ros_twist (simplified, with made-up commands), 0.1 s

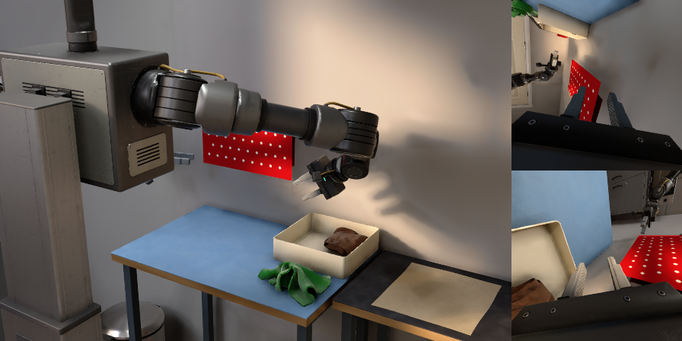R 588 -251 1006, 8 82 -57, -5 57 82, 40. L 638 211 1006, 42 -91 -5, 91 42 0, 40. Base. Camera -900 -1088 1640, 79 53 -32, 55 -83 -1

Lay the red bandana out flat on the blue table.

right_twist: {linear: {x: 0.037, y: 0.033, z: 0.003}, angular: {x: 0.03, y: -1.07, z: 0.33}}
right_gripper: {position: 0.040}
left_twist: {linear: {x: 0.000, y: 0.000, z: 0.000}, angular: {x: 0.00, y: 0.00, z: 0.00}}
left_gripper: {position: 0.040}
cmd_vel: {linear: {x: 0.000, y: 0.000}, angular: {z: 0.00}}
